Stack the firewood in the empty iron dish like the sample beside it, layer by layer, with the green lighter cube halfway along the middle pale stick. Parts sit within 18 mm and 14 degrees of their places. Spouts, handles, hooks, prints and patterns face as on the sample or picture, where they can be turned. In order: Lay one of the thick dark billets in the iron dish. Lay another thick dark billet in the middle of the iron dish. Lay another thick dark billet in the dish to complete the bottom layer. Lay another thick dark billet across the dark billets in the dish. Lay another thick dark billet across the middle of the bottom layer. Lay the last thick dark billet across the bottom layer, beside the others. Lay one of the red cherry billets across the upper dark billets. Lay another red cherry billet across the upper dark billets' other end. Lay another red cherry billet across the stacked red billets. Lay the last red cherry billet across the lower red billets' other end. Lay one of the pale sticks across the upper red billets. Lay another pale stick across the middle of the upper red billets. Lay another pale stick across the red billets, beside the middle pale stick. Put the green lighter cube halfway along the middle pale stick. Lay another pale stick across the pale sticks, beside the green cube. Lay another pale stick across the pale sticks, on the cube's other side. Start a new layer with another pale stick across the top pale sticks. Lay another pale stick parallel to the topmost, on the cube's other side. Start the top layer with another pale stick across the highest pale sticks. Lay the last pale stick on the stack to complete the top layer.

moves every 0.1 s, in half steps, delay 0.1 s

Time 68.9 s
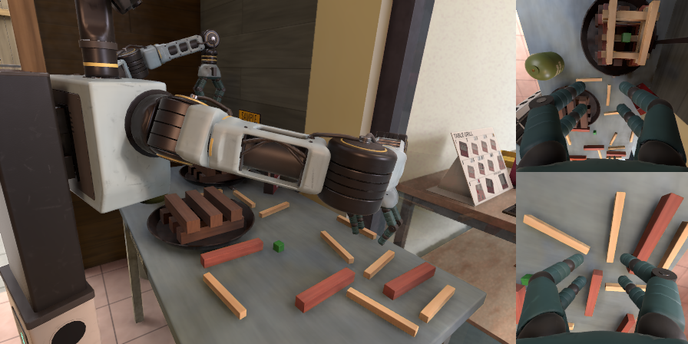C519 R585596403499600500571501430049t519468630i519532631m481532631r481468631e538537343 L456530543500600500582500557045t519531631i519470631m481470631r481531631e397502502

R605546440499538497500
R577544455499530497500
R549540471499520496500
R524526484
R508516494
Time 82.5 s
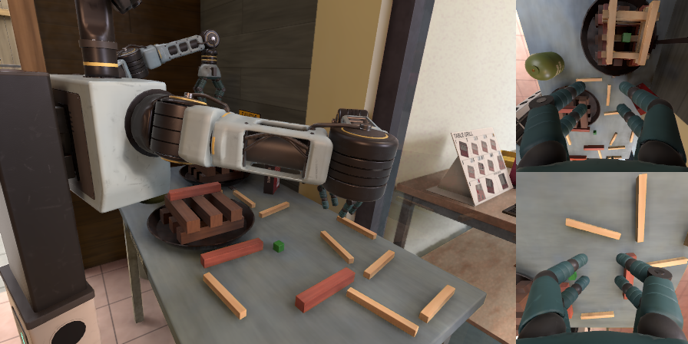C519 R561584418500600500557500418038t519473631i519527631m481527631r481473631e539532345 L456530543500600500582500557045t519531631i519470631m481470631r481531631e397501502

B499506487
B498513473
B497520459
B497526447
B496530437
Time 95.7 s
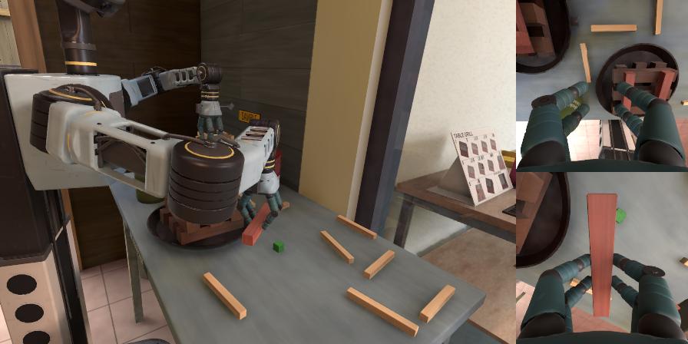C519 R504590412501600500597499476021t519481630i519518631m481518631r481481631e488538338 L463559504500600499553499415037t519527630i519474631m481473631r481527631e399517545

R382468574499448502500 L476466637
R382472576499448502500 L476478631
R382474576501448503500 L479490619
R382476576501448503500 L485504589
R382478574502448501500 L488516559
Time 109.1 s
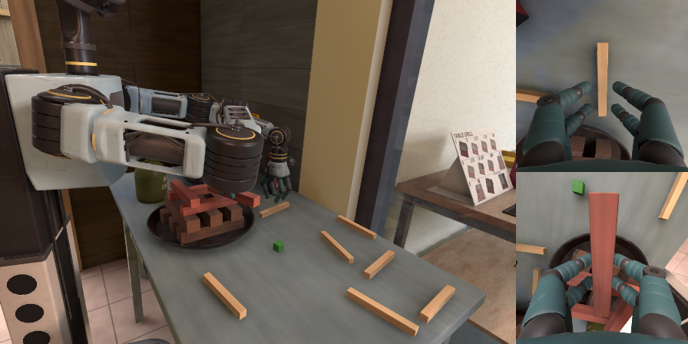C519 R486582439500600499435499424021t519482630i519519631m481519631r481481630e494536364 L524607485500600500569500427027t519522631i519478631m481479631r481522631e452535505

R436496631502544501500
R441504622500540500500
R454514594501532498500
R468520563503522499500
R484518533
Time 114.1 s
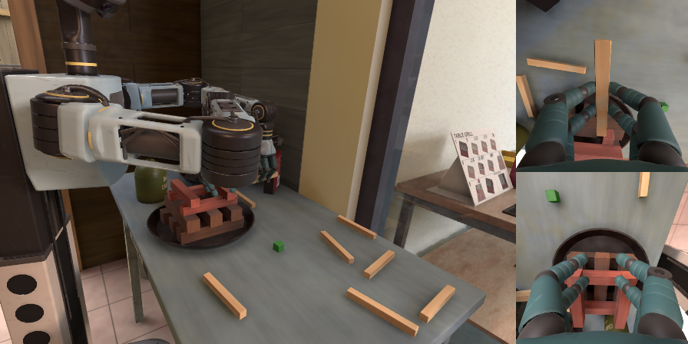C519 R482580424500600500420500440037t519473631i519527631m481527631r481473631e492534348 L506584479501600500566499425011t519514630i519486631m481486631r481514631e442521521

R520552364498494499500 L371440464499510502500
R519556366 L365454462499510504500
R519560366498496499500 L363464461499510504500
R518564369497496501500 L361476461499510504500e452478533
R519570374497496501500 L361488461501510503500
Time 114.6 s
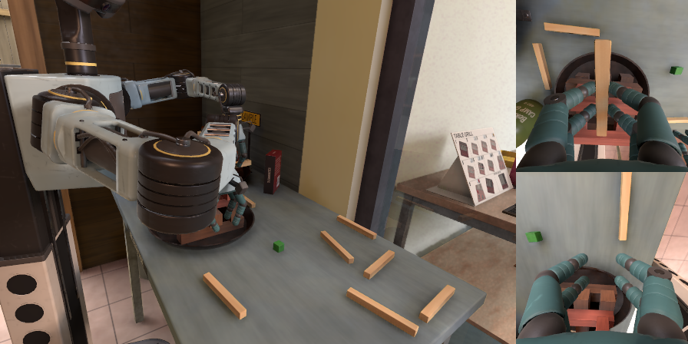C519 R486591396500600500422500437037t519473631i519527631m481527631r481473631e478535320 L480574472501600500560499420011t519514630i519486631m481486631r481514631e431516531

R516574383498496499500 L367502463501510503500
R514574395498496499500 L379518466501510504500
R509566423 L409528476499508504500
R507552452 L442532486
R503534478 L471526493
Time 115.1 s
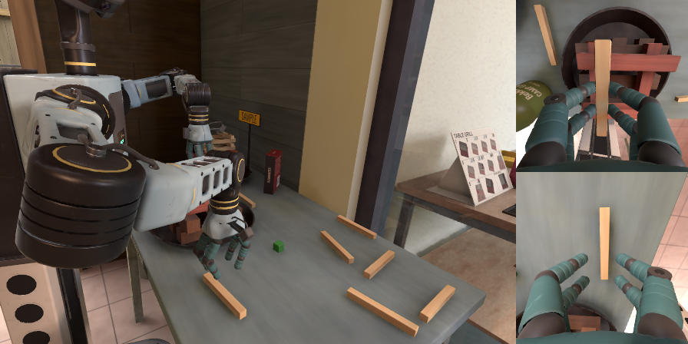C519 R489605377499600500424499436037t519473631i519527631m481527631r481473631e463534308 L458576466500600500555500417011t519514630i519486631m481486631r481514631e426516535

hold
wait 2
R498500499
hold
R498508499t500505500i500495500m500495500r500504501 L498506499
R498520499 L496514501
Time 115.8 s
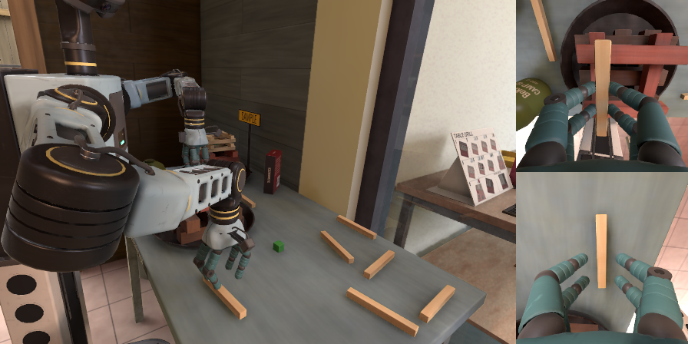C519 R489607376499600499424499436035t519474631i519526631m481526631r481474631e462535307 L457578465500600500555500417011t519514630i519486631m481486631r481514631e426517535

R498538499i500496500r500504500 L496522501
R497554501t500504499i500494499m500494499r500506499 L497528501
R497558501t500500499i500499500m500499500r500502500 L497528501
R497550501t500499500 L498524499
R498536499 L498516499
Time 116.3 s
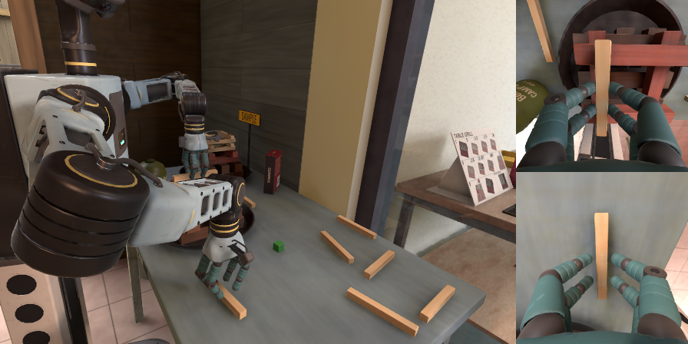C519 R489616376499600499424499436026t519479631i519521631m481521631r481479631e464537309 L456583466499600500555500417011t519514630i519486631m481486631r481514631e426519535

L498510499
Ri500501500
Lt500479490i500534478m500533479
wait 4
R497500501
hold
hold
Rt500505500i500495500m500495500r500505500 Lt500489496i500519491m500518492r500482492
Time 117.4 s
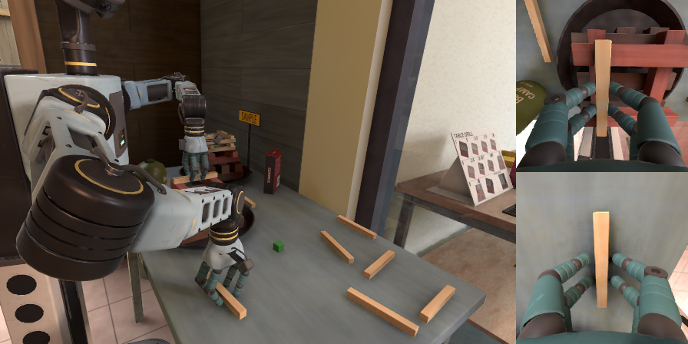C519 R489618376499600499424499436028t519478631i519522631m481521631r481478631e464538309 L456584466499600500555500417011t519514630i519487631m481486630r481514631e426520535

R498504499 Lt500499500i500499500m500499500r500499500
Rt500505500m500495500r500506500 L497504501t500502500i500498500m500498500r500502500
Rt500505500i500495500m500495500r500506500 Lt500504500i500496500m500496500r500504500
R499502502t500505500m500495500r500505500 Lt500506500i500494500m500494500r500506500
Rt500505500i500495500m500499500r500501500 L498500499t500506501i500494500m500494500r500506500
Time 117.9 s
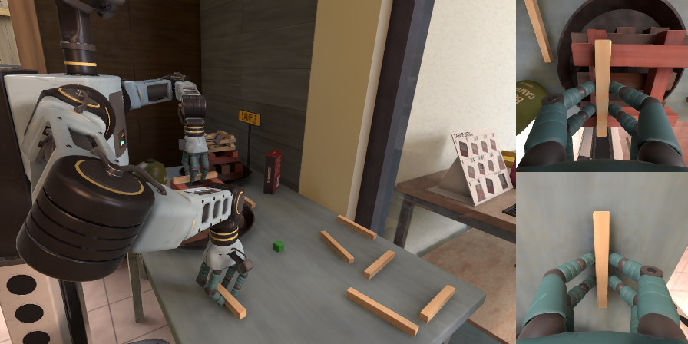C519 R489619376499600499424499436015t519485631i519516631m481516632r481485632e464538309 L456584466500600500555500417020t519518630i519482631m481482631r481518631e426520535

Rt500505498i500492498m500492497r500509497 L498486499t500503501i500496500m500496500r500504500
R498500499t500513493i500479490m500478489r500522489 L498468499
R498486499t500521488i500468480m500467480r500533480 L500444508
R497470501t500522487i500466478m500465478r500534478 L498432520500498500500
R493444517501492498500t500521489i500467479m500466479r500533479 L497442543
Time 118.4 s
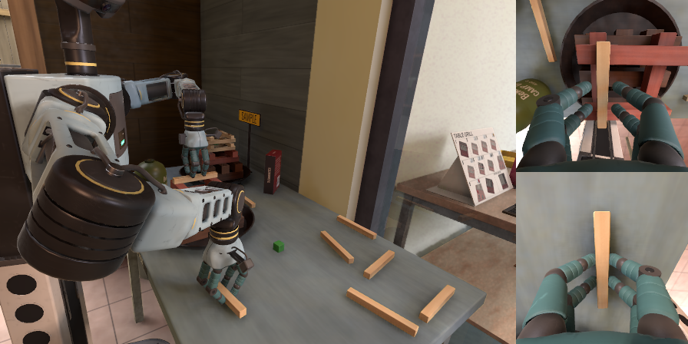C519 R489617376500600500424499436011t519487630i519514631m481514631r481487631e464538309 L457577467500600500555500417027t519522631i519478631m481478631r481522631e424517536

R485426535500482500500 L496468568500496500500e434492530
R478414558500470500500 L495506595500496500500
R472412577500460500500 L496542612500496500500
R468418589500452500500 L496570620502494501500
R467424592500450500500 L496588620502494501500
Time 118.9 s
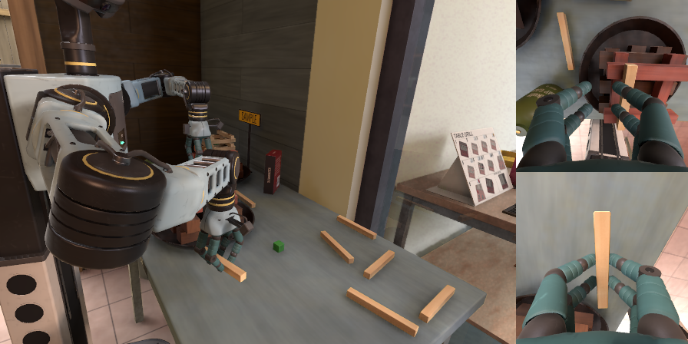C519 R485600388500600500438500421011t519487630i519514631m481514631r481487631e470537314 L456578485500600499558499418027t519522631i519478631m481478631r481522631e407520543

R466430594500450500500e575498582 L496598614
R466434594500450500500 L496606608503496499500
R466438594499450502500 L495610597503496499500
R467442592499450502500 L494608586503496499500
R467446592500450500500 L495592563
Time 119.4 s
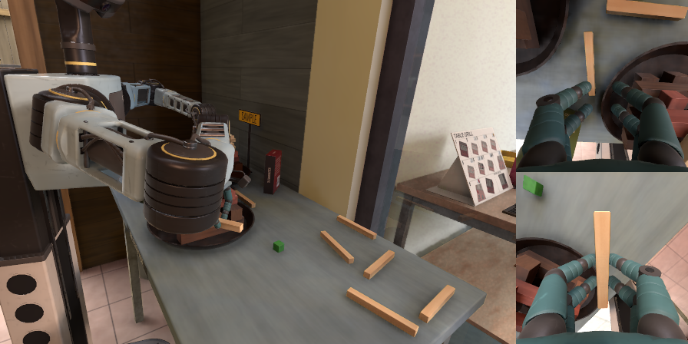C519 R479586407500600499469499405011t519487630i519514631m481514631r481487631e485536332 L456598506499600499561500420027t519522631i519478631m481478631r481522631e393528546

R467450592502450501500 L496570539
R467454592502450501500 L497542518
R465456592502450501500
R464460594502450501500
R464464594500450500500
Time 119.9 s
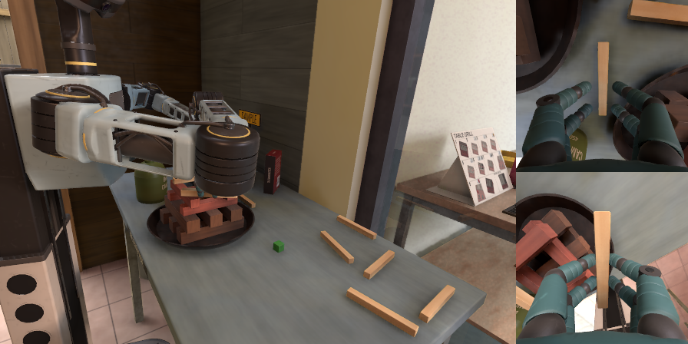C519 R473577426500600499504499400011t519487630i519514631m481514631r481487631e493534354 L456607511500600500561500421027t519522631i519478631m481478631r481522631e392530546

R466468594500450500500
R467474592502450501500
R468482590502450501500
R468492589503452499500
R471510581503456499500
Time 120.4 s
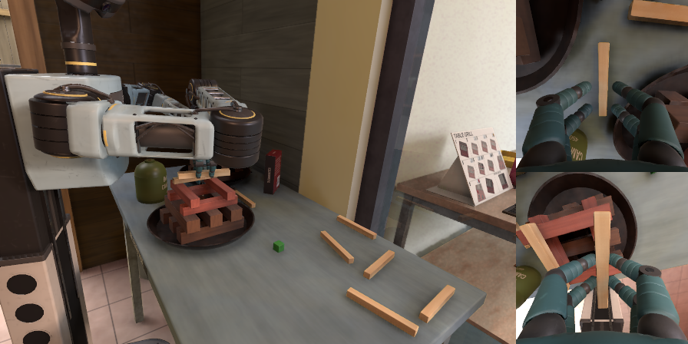C519 R467571446500600499539499408011t519487630i519514631m481514631r481487631e494530376 L456607511500600500561500421027t519522631i519478631m481478631r481522631e392530546

R474528569503462499500
R483540547502474501500
R490542526502484501500
R495532509
hold
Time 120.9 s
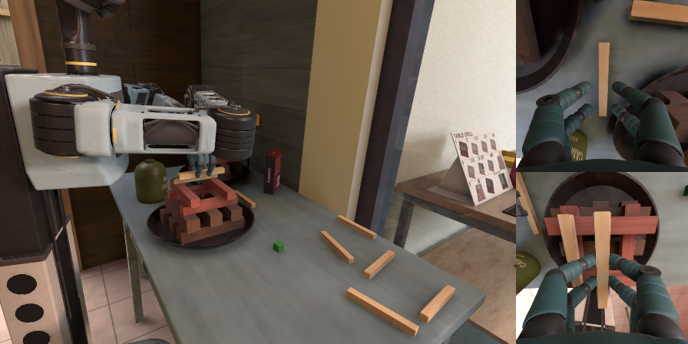C519 R463577456500600499555499417011t519487630i519514631m481514631r481487631e491532386 L456607511500600500561500421027t519522631i519478631m481478631r481522631e392530546

hold
hold
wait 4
R499502496t500520490i500466478
hold
hold
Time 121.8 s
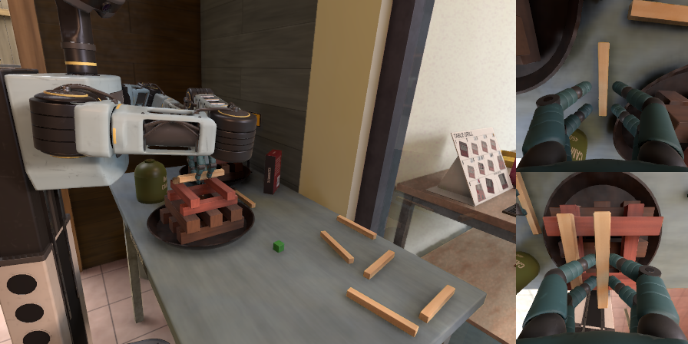C519 R463578455500600500555500417011t519487630i519514631m481514631r481487631e491533385 L456607511500600500561500421027t519522631i519478631m481478631r481522631e392530546

hold
hold
R498508499 L501514498
R498516499 L501528496
R496524499 L501548496
R496528499 L499560496
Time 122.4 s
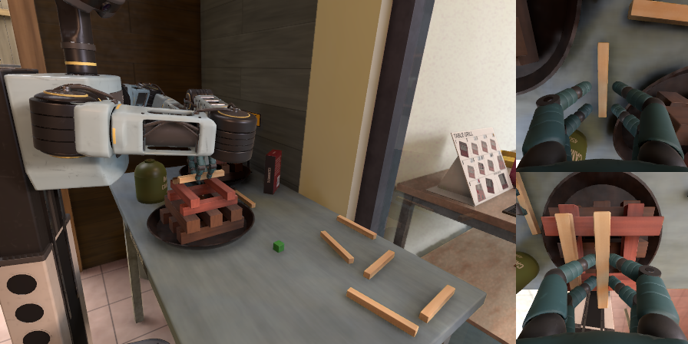C519 R463580455500600499555499417011t519487630i519514631m481514631r481487631e491534385 L456609511500600500561500421027t519522631i519478631m481478631r481522631e393531546

R498526499 L499556497
R499520497 L499544497e517502499
R499512497 L498526499e511498499
Le504500499
hold
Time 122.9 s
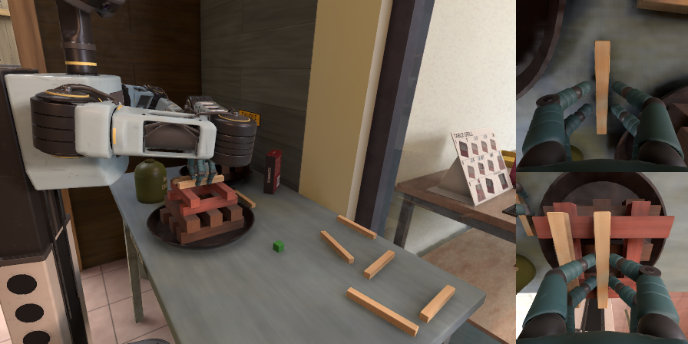C519 R463584455500600499555499417011t519487630i519514631m481514631r481487631e491535385 L456618511500600500561500421027t519522631i519478631m481478631r481522631e396532546

hold
hold
hold
R499504497t500510496i500481491m500481491r500518491 L499502497t500495500i500505500m500505500r500495500
Rt500499500i500499500m500501500r500501500
Rt500498500i500502500m500502500r500498500 Lt500495500i500505500r500495500
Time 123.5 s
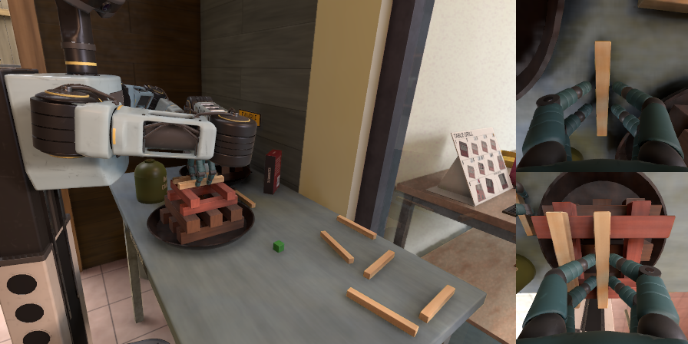C519 R463584455500600499555500417012t519486630i519514631m481515631r481486631e491535385 L456619511500600500561500421023t519519631i519480631m481480631r481520631e396533546

Rt500497500i500504500m500504500r500496500 L499502497t500495500i500505500m500504500r500495500
Rt500495500i500506500m500505500r500493500 Lt500495500i500505500m500504500r500495500
R498500499t500494501i500506500m500505500r500493500 Lt500499500i500501500m500504500r500495500
R498488499t500496501i500504500r500496500 Lt500495498i500507498m500506498r500494498
R501472498 L498500499t500486493i500521490m500520491r500481491
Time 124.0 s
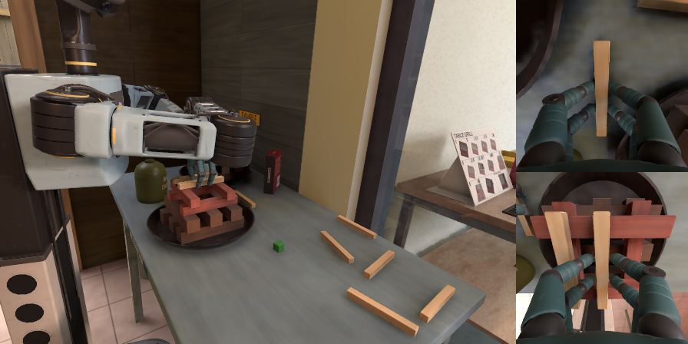C519 R463584455500600499555500417026t519479631i519521631m481521631r481479631e491535385 L456619511500600500561500421015t519515632i519483632m481484631r481515632e396533546

R506450494 L498486499t500478488i500533481m500531482r500470482
R514436488 L499464497t500477487i500535478m500534479r500467479
R534438477500498500500 L500430492t500478488r500468480
R555452465500496500500 L503400482t500479489
R581478448500494500500 L506378466
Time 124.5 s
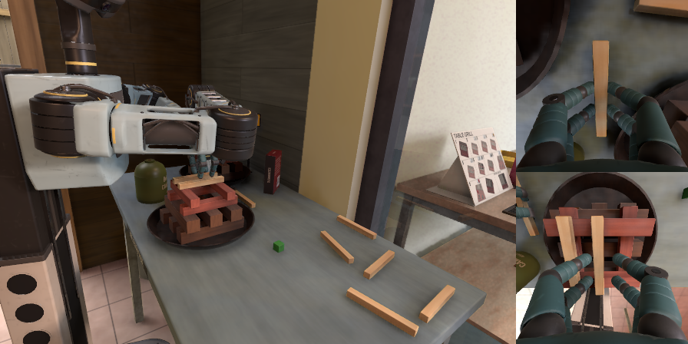C519 R466574454500600500556500417028t519478631i519522631m481522631r481478631e493530382 L456612511500600500561500421011t519512630i519485631m481485630r481513630e394531546

R599504437500494500500 L510370449
R608526431500494500500 L513372431499502502500e537462497
R610542430500494500500 L517378413e564456491
R607554433501492498500 L519390399499504502500
R605562432499492497500 L521400387
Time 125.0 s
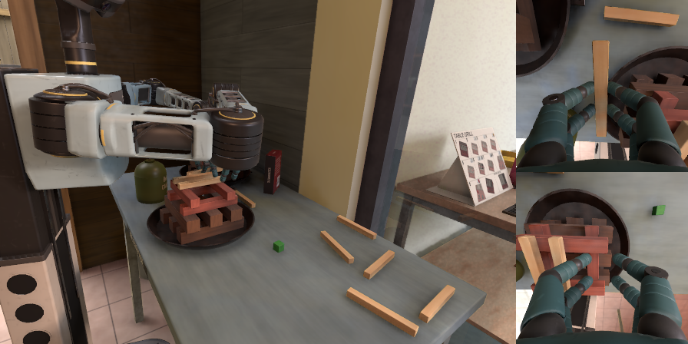C519 R487576441499600500559500419028t519478631i519522631m481522631r481478631e494533364 L459586499500600500560500420011t519512630i519485631m481485630r481513630e401523545

R602568435 L522414377500504500500
R599574437499494497500 L525426367500504500500
R597580438501494498500 L527442360500506500500e624450438
R592584441501494498500 L528456356e625452422
R584588447501494498500 L528476351497506501500e620462410
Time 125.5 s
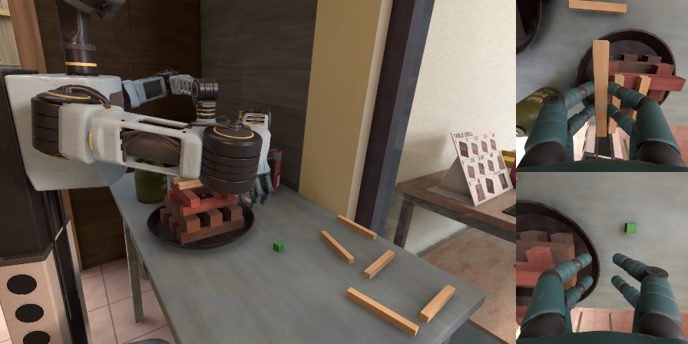C519 R508590428500600500563500422028t519478631i519522631m481522631r481478631e493538353 L465570474500600501558500419011t519512630i519485631m481485630r481513630e425514535

R571586455 L527496353
R550574467501496498500 L524526371
R529556480 L518548397498502499500
R513534492 L511558432498502499500
L504554461
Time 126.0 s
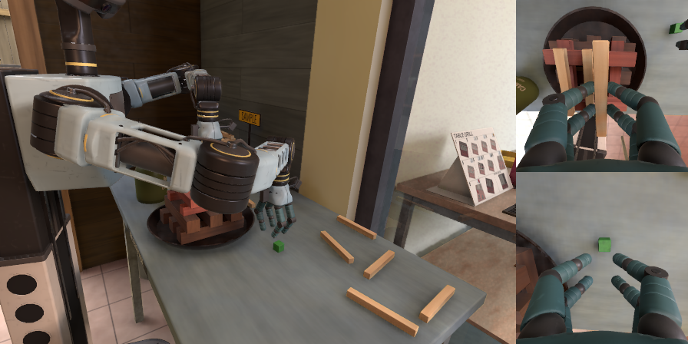C519 R520605421500600500565500424028t519478631i519522631m481522631r481478631e491542350 L470572448499600501556501417011t519512630i519485631m481485630r481513630e443512518

L501538484
L498522493
hold
hold
hold
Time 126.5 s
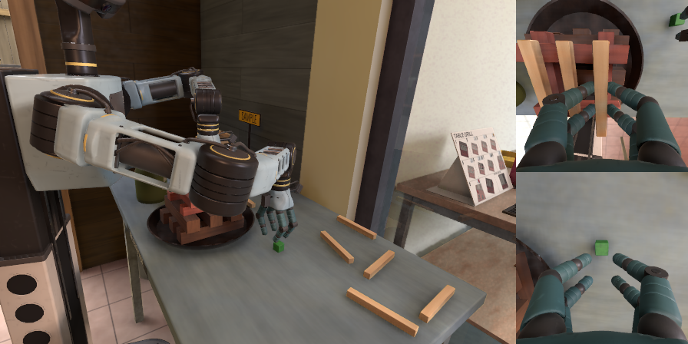C519 R520606421500600500565500424028t519478631i519522631m481522631r481478631e491543350 L470578445500600500556500417011t519512630i519485631m481485630r481513630e445515516

hold
hold
hold
R497500501
R497500503
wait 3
R499514497t500496500i500503500m500504500r500496500 L498508499500502500500t500480490i500535478m500534479
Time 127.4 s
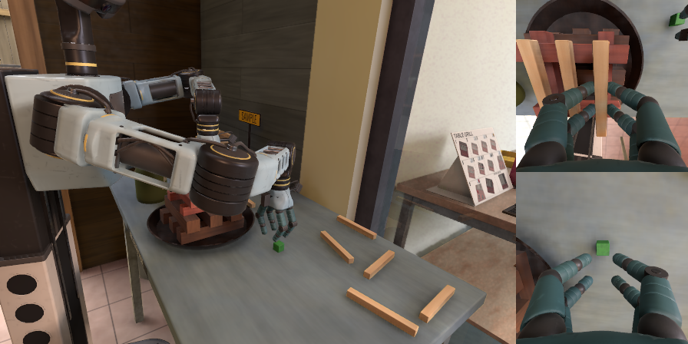C519 R520606421500600500565500424028t519478631i519522631m481522631r481478631e491543350 L470578445500600500556500417011t519512630i519485631m481485630r481513630e445515516

R499528497500502500500 L500516500
R499548497m500503500r500497500 L500526500
R498558499 L500528500
R498556499 L498526499
R498544499 L498520499
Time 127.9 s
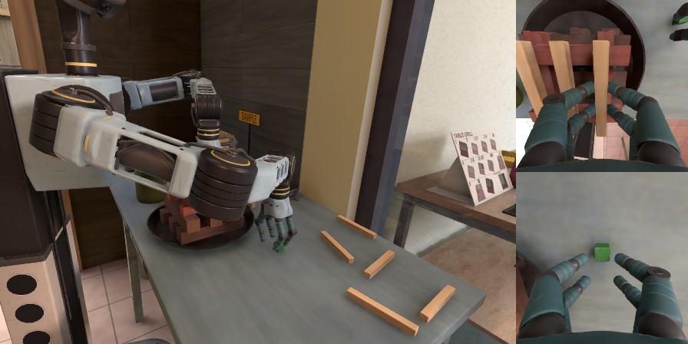C519 R520614421500600500565500424035t519474631i519525631m481525631r481475631e491546351 L470582445499600500555500416011t519512630i519485631m481485630r481513630e445517516

R496528499 L498514499
hold
hold
hold
hold
R500502500t500505500i500495500m500495500r500505500 Lt500490496i500520491m500519491r500483492
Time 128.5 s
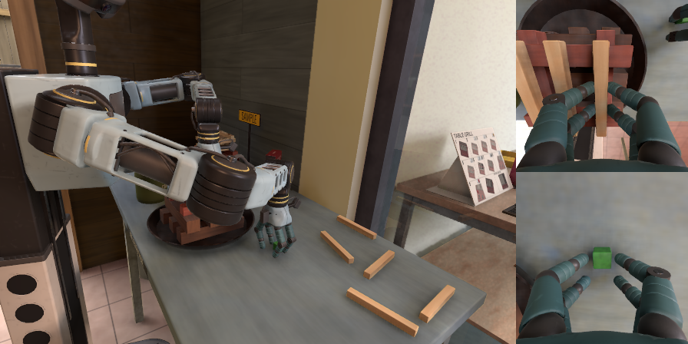C519 R520618421500600500565500424035t519474631i519525631m481525631r481475631e490547352 L471584445500600500555500416011t519512630i519485631m481485630r481513630e446517516

L498504499t499500500i500501500m500499500r500499500
Rt500505500i500495500r500505500 Lt500502500i500498500m500498500r500502500
Rt500505500i500495500m500495500r500505500 Lt500503500i500496500m500496500r500504500
Rt500505500i500495500m500495500r500505500 Lt500506500i500494500m500494500r500506500
Rt500505500i500495500r500505500 L497500501t500507500i500494500m500494500r500507500
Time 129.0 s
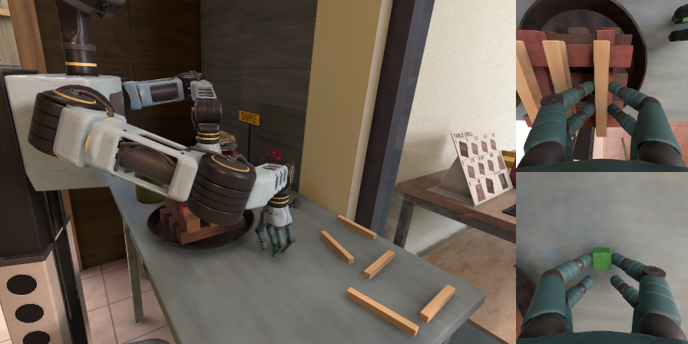C519 R520618421500600500565500424021t519482631i519519631m481519631r481482631e490548352 L471584445500600500555500416020t518517630i519481631m481481631r481517631e446517516

Rt500500499i500501500m500495500r500505500 L496484501i500497500m500497500r500505500
R498502499t500499499m500495500r500505500 L497466503r500502500
Ri500500499r500505500 L494446519t500500501
Rm500495500r500505500 L491432541
Rm500495500r500505500 L487426574
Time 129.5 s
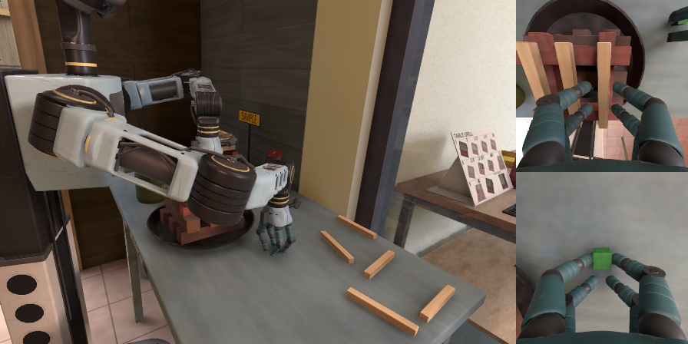C519 R520618420500600500565500424023t519481631i519520631m481512631r481489631e490548352 L470577447500600500555500416028t518522631i519478631m481478631r481522631e443514518

Rr500505500 L482426603500502500500
Rm500495500r500505500 L480434624e403482583
Rm500495500r500504500 L478440636
Ri500499500m500499500r500501500 L477446640502500501500
Rt500509497i500486495m500487493r500514493 L476452643
